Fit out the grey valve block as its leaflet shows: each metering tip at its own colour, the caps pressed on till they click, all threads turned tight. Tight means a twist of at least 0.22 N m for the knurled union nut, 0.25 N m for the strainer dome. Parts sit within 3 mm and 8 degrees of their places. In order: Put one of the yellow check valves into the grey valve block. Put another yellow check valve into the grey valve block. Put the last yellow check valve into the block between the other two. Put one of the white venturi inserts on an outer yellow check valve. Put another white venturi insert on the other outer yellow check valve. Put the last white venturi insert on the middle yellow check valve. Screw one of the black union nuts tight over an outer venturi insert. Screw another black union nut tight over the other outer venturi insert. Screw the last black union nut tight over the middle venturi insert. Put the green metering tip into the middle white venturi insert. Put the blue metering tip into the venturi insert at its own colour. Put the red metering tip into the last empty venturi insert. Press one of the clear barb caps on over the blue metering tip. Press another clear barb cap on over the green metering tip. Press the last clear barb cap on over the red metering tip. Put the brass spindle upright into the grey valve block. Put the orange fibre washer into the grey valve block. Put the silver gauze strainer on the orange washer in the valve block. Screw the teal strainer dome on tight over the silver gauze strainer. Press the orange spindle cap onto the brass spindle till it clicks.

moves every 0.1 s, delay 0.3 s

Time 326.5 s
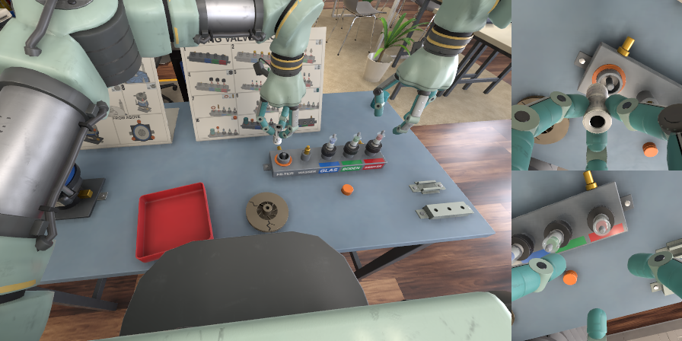C552 R580578347500600500573500432058t500463646i532519646m469518646e623526292 L515587347499600500544501590015t500516646i514492646m487493646e452524315 E494552

hold
hold
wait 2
R498498499
hold
hold
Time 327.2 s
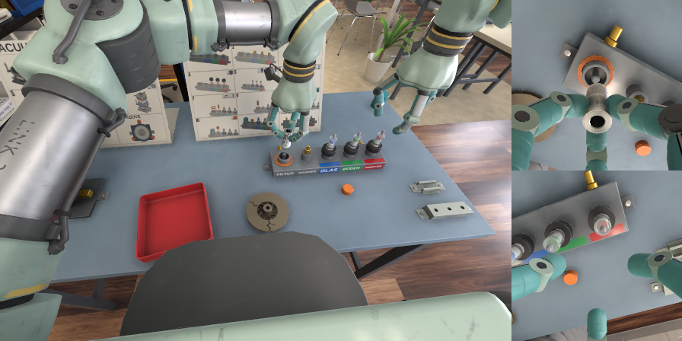C552 R580578347500600500573500432058t500463646i532519646m469518646e623526292 L519590347500600500544500590015t500516646i514492646m487493646e456525315 E494552

L499500498
L499502498
L498505498
L498506499
L497507499
L498507498
L498507498
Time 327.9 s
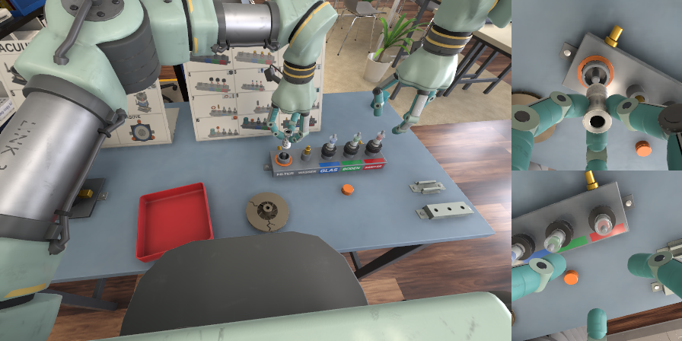C552 R580578347500600500573500432058t500463646i532519646m469518646e623525292 L519591347500600500544500590015t500516646i514492646m487493646e456526315 E494552

L499507498
L499506498
L499506498
L499506498
L499507499
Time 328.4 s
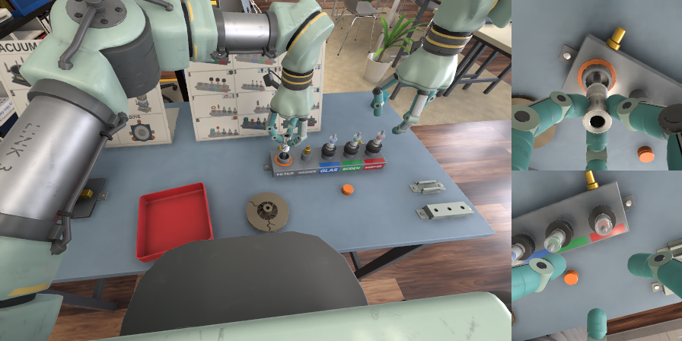C552 R580578347500600500573500432058t500463646i532519646m469518646e623525292 L519594347500600500544500590015t500516646i514492646m487493646e456528315 E494552

L499507499
L499507499
L499507499
L499507499
L499507499
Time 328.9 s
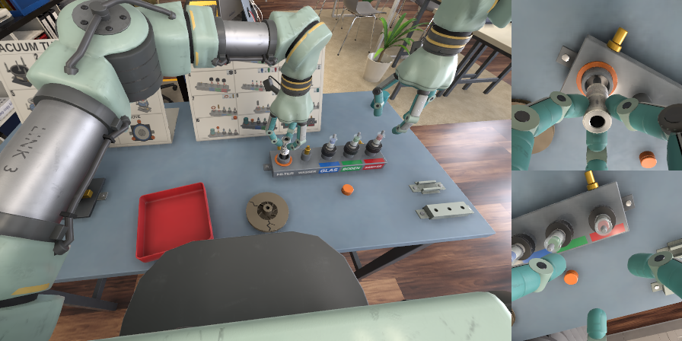C552 R580578347500600500573500432058t500463646i532519646m469518646e623525292 L519597347500600500544500590015t500516646i514492646m487493646e455530316 E494552

L499506498
L499506498
L499506498
L498507499
L498507499
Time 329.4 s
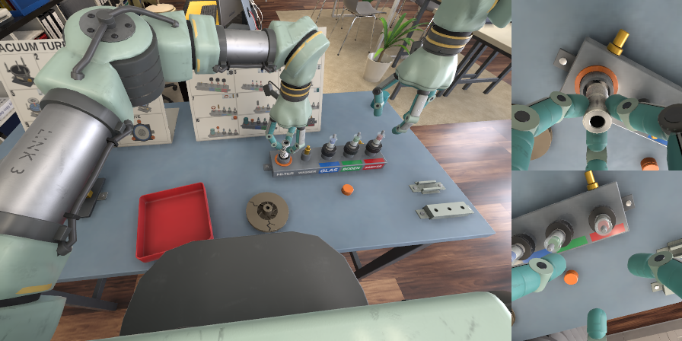C552 R580578347500600500573500432058t500463646i532519646m469518646e623525292 L519600347500600500544500590015t500516646i514492646m487493646e455532316 E494552

L499507499
L499505498
L499503498
hold
hold
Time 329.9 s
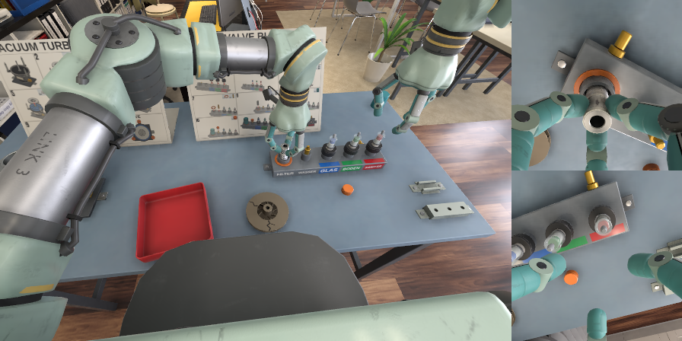C552 R580578347500600500573500432058t500463646i532519646m469518646e623525292 L519603347500600500544500590015t500516646i514492646m487493646e455534317 E494552

L499499499
hold
hold
Li489506494m510506495
L499498499t500496498i495503498m504503498
L499497499t500501500i501500500m499500500
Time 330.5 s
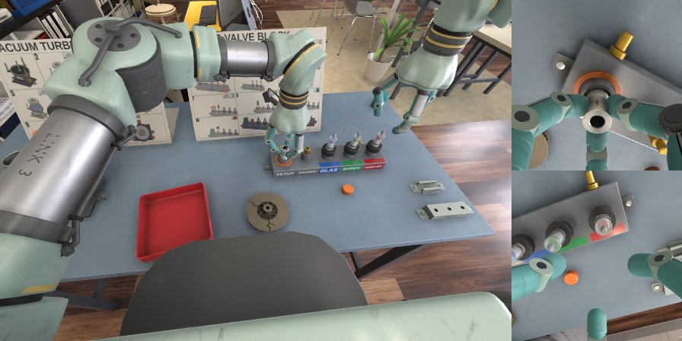C552 R580578347500600500573500432058t500463646i532519646m469518646e623525292 L519604347500600500544500590015t500516646i514492646m487493646e455534317 E494552

L499495498t500502500i502499500m499499500
L499490498t500503500i503499500m498499500
L499484498t500504500i503498500m497498500
L499475499t500505500i504498500m495497500
L497468499t500503500i504498500m495497500
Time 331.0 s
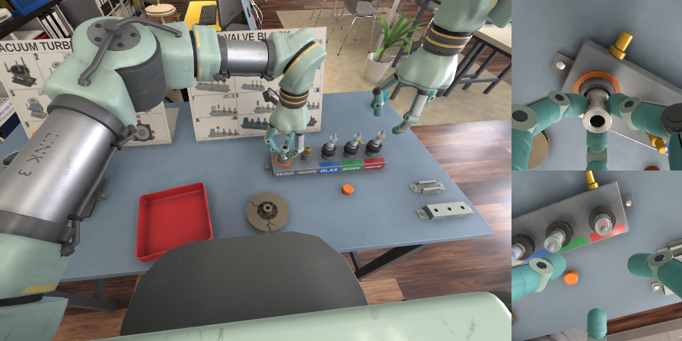C552 R580578347500600500573500432058t500463646i532519646m469518646e623525292 L519604347500600500544500590019t500519646i515491646m485492646e455534317 E494552

L487464499500497500500
L474465499500494500500
L458472500500491500500
L446481500500490500500t500501500
L438489501500489500500
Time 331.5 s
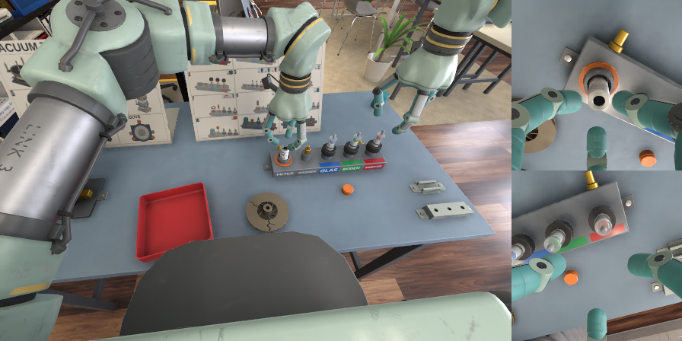C552 R580578347500600500573500432058t500463646i532519646m469518646e623525292 L517594347500600500543500590030t500523646i520489646m480488646e455528316 E494552

L435496500500489500500i500499500
L439499500500490500500
L445501500500491500500
L457501500500493500500
L468501500499494500500
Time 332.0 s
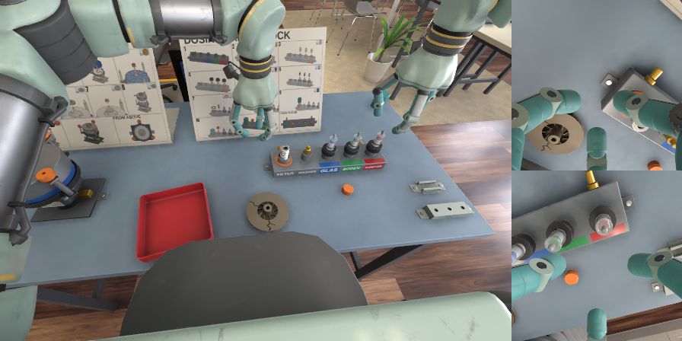C552 R580578347500600500573500432058t500463646i532519646m469518646e623525292 L496588348500600500530500595031t500524646i521488646m479488646e436523314 E494552

L481501499
hold
hold
hold
hold
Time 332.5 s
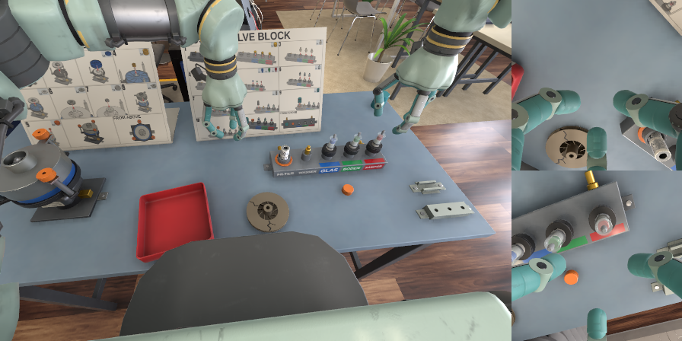C552 R580578347500600500573500432058t500463646i532519646m469518646e623526292 L482589348500600500522500598032t500524646i520488646m479488646e422523312 E494552

B499498503
B496493509
B491485519
B486476530
L502497497 B482468541
B479461550
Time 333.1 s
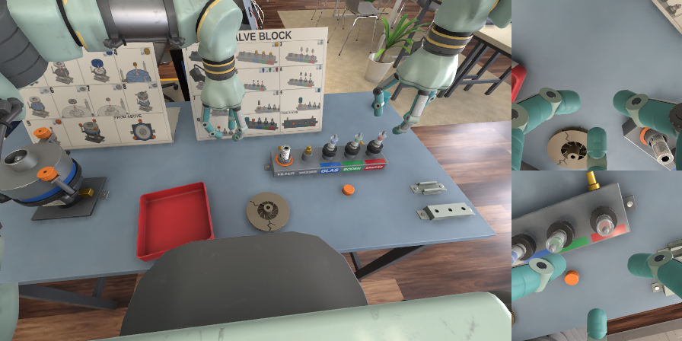C552 R580578347500600500573500432058t500463646i532519646m469518646e624526291 L482589348500600499522501598032t500524646i520488646m479488646e422523311 E494552

B475455558
B472449565
B470444571
B469440576
B468437579
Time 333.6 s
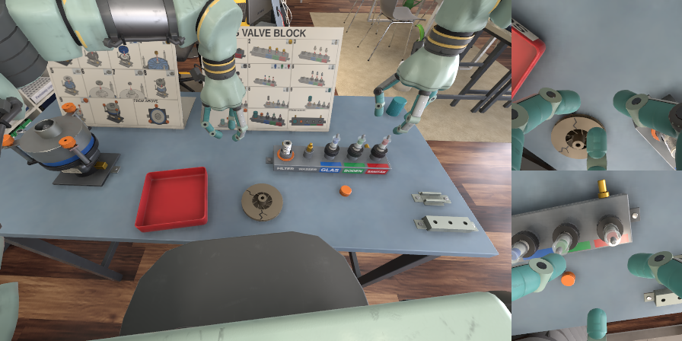C552 R580578347500600500573500432058t500463646i532519646m469518646e624526291 L482589348500600500522500598032t500524646i520488646m479488646e422523311 E494552

B467435581
B467435582
B467437581
B468439577
B470442573
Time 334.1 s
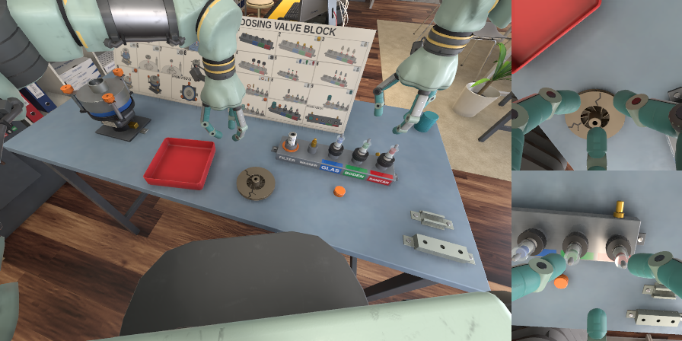C552 R580578347500600500573500432058t500463646i532519646m469518646e623526292 L482589348500600500522500598032t500524646i520488646m479488646e422523312 E494552

B472446568
B474452561
B477458553
B481465545
B485473535
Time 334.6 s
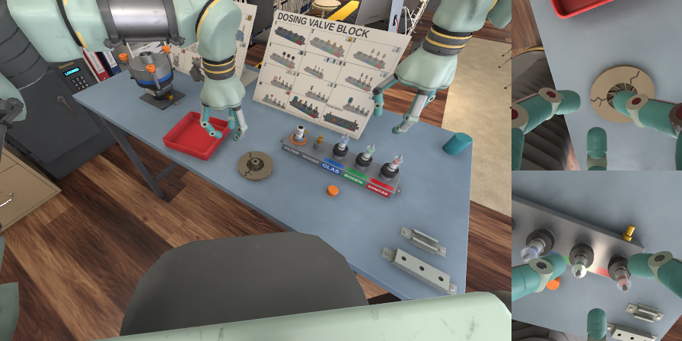C552 R580578348500600500573500432058t500463646i532519646m469518646e622526293 L482589348500600500522500598032t500524646i520488646m479488646e421523312 E494552

B489481525
B494490514
hold
hold
hold
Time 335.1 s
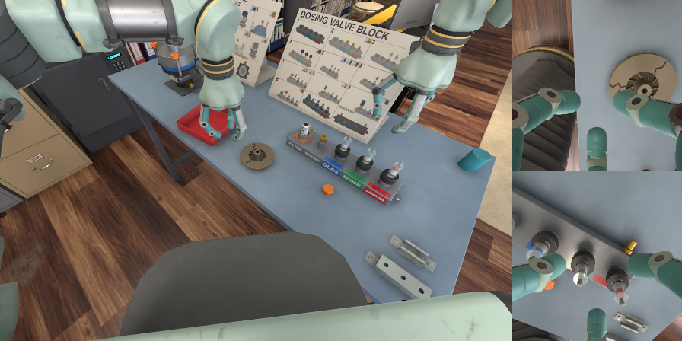C552 R579578348500600500573500432058t500463646i532519646m469518646e622525293 L481589348500600500522500598032t500524646i520488646m479488646e420523312 E494552

hold
hold
hold
hold
hold
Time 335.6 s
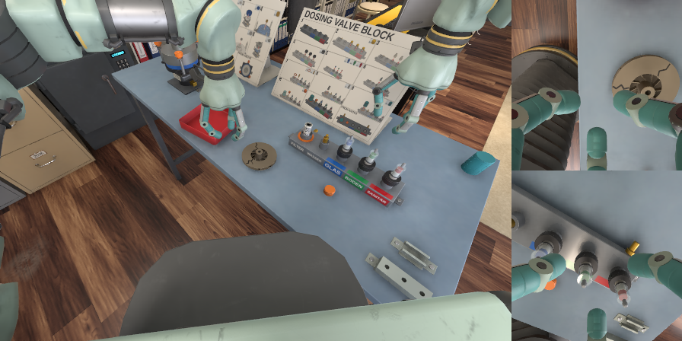C552 R580578347500600500573500432058t500463646i532519646m469518646e623525292 L482589348500600499522501598032t500524646i520488646m479488646e422523311 E494552

hold
hold
hold
E498500
E483500
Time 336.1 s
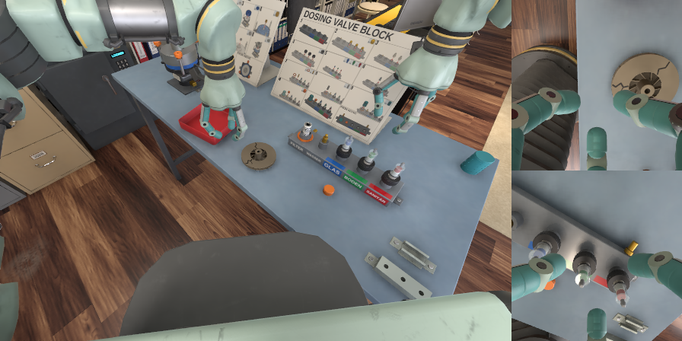C552 R580578347500600500573500432058t500463646i532519646m469518646e623526292 L482589348500600499522500598032t500524646i520488646m479488646e421523311 E494552

E455500
E421500
E395500
E387500
E401500
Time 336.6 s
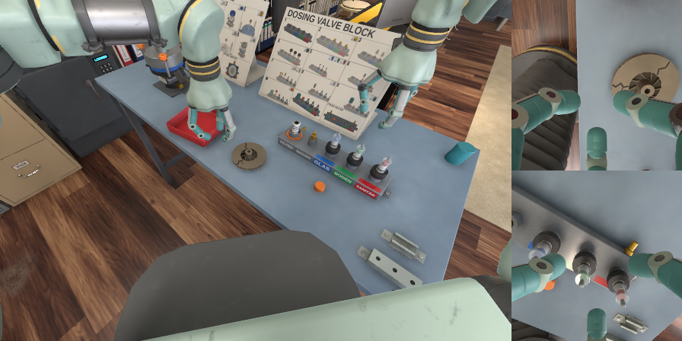C552 R568578354500600500579500439058t500463646i532519646m469518646e617526303 L471589346500600499512500599032t500524646i520488646m479488646e414523304 E489552

E432500
hold
hold
hold
hold
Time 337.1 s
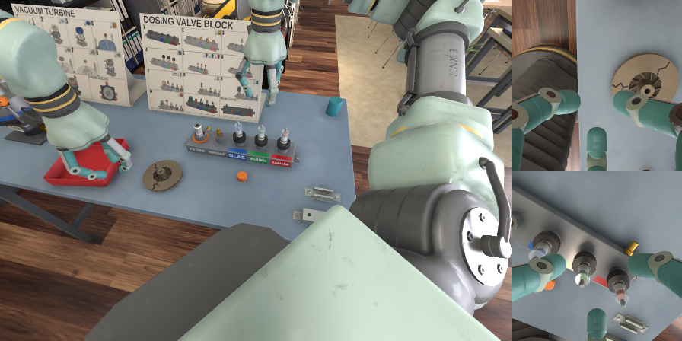C552 R501578372500600500599500484058t500463646i532519646m469518646e568526350 L419589318500600500464500593032t500524646i520488646m479488646e389523254 E460552

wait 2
R507499503
R516501509
R529503518
R540505525
R548506532
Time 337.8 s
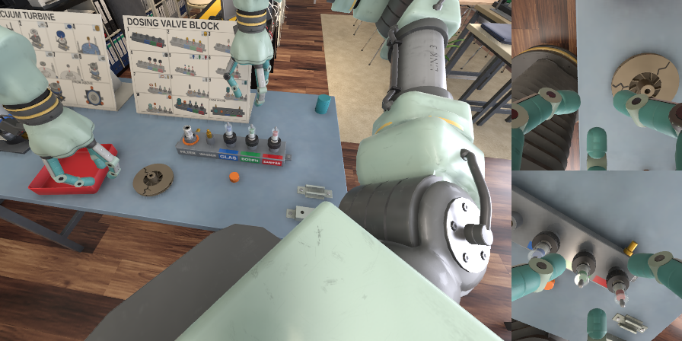C552 R497578373500600500599500487058t500463646i532519646m469518646e564526352 L416589316500600500461500592032t500524646i520488646m479488646e389523251 E459552

R554508535
R556509537
R557510537
R557510537
R558511537
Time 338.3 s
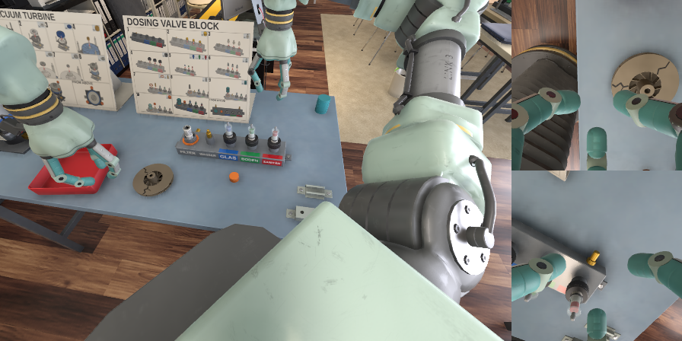C552 R514581384500600500599500487058t500463646i532519646m469518646e573529349 L416589316500600500461500592032t500524646i520488646m479488646e388523251 E459552

R558512537
R557514537
R557516536
R555518535
R551519532
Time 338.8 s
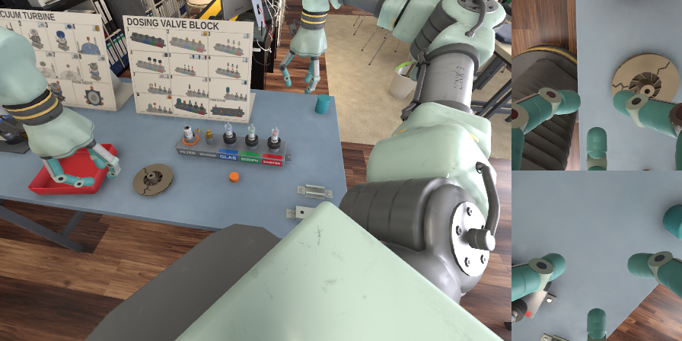C552 R536586399500600500599500487058t500463646i532519646m469518646e582534346 L416589315500600500461500592032t500524646i520488646m479488646e388523251 E459552

R544521528
R532520520
R520517512
R510511505
R505505501
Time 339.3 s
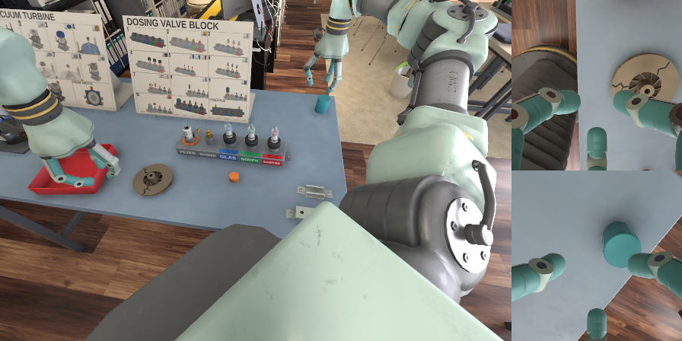C552 R555594413500600499599500487058t500463646i532519646m469518646e582538347 L416589315500600500461500592032t500524646i520488646m479488646e388523251 E459552

hold
hold
hold
hold
R502505498
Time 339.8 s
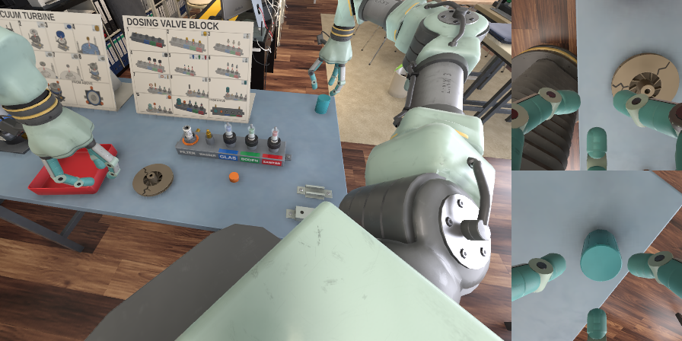C552 R559598415500600500599500487058t500463646i532519646m469518646e581539348 L416589315500600500461500592032t500524646i520488646m479488646e388523251 E459552

R504513499
R504522498
R502527499
R501526498
R500522498
R500516498
